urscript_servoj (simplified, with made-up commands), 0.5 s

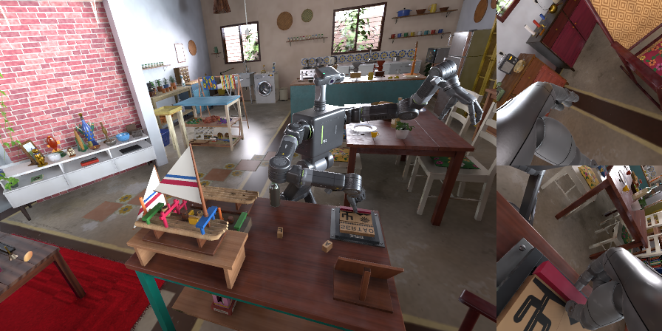R joints 75 59 -85 98 119 -71 -102, 403 -214 984, 22 15 -96, -61 79 -1, 8, tips 16 30 124, 16 61 125, 6 45 62, -10 43 56, -22 42 51. L joints 97 27 -46 74 55 -108 31, 568 207 1343, 0 0 -100, -100 0 0, 96, tips 15 12 123, 21 -106 124, 4 -106 125, -13 -107 122, -28 -104 102. Torso joints 386. Base. Camera 891 -1081 1710, -76 47 -45, 56 82 -10
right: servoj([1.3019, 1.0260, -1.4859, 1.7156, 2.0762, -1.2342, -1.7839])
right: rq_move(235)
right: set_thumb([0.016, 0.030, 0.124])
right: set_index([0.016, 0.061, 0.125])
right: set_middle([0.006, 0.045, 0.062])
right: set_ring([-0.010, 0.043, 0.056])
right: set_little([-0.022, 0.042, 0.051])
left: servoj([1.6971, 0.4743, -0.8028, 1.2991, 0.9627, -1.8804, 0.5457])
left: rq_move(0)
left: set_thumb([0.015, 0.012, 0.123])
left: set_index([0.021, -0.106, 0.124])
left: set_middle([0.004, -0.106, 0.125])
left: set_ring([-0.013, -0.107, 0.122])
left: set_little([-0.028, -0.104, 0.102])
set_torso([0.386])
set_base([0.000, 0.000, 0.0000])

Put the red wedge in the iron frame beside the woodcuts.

right: servoj([1.3004, 1.0255, -1.4857, 1.7136, 2.0779, -1.2340, -1.7867])
right: rq_move(216)
right: set_thumb([0.016, 0.023, 0.124])
right: set_index([0.016, 0.068, 0.125])
right: set_middle([0.006, 0.044, 0.064])
right: set_ring([-0.010, 0.042, 0.058])
right: set_little([-0.021, 0.041, 0.052])
